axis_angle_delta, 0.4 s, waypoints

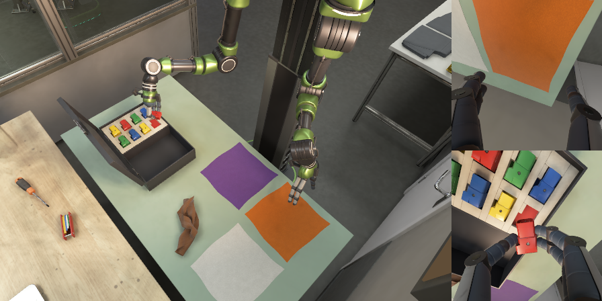R 496 -311 994, 0 0 -100, -81 -59 0, 26, tips 0 -23 145, 12 20 146, -12 21 147. L 281 427 980, 33 34 -88, -94 6 -33, 126, tips 0 75 145, 12 -74 147, -12 -74 147. Base. Camera 898 581 2084, -39 -39 -83, -74 67 3

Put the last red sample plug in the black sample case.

right position: 0.6 -0.7 -0.6; rotation: 0.00 -0.01 -1.00 20.9; gripper: 1.1; thumb: 0.0 0.9 -0.3; index: 0.0 -0.7 -0.2; middle: 0.0 -0.9 -0.2
left position: 0.0 0.0 0.0
base: 0.0 0.0 0.0
